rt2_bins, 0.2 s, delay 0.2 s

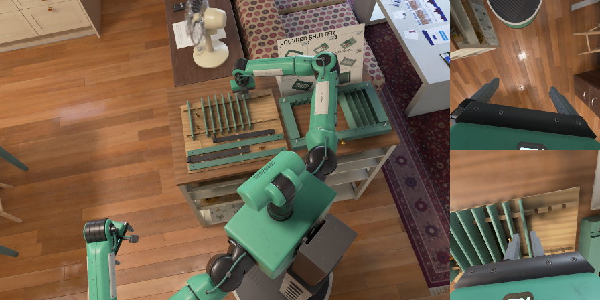R 607 -437 88, -2 0 -100, -62 -79 1, 24. L 420 425 273, 0 0 -100, -43 90 0, 110. Base. Camera -123 295 1504, 38 -28 -88, -73 -67 -10

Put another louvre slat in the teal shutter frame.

0 128 128 114 128 128 128 199 128 128 128 128 128 128 0 128 128 128
